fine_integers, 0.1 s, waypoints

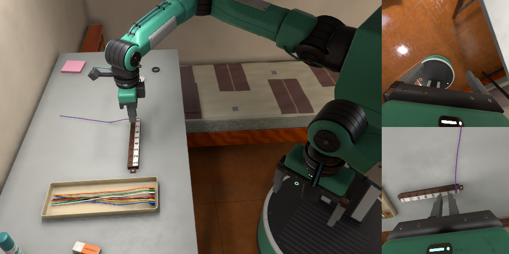R 486 -606 66, 0 0 -100, -71 -71 0, 15. L 497 -66 150, 0 0 -100, 0 -100 0, 110. Camera 926 -6 702, -56 -47 -69, -65 76 1
48600,-60587,6627,-29029,12006,-16,1545,49658,-6631,14979,-31397,-3,28,11000

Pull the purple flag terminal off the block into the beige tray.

46956,-63299,3827,-29081,12034,-104,1545,49652,-6640,14985,-31402,-3,11,11000
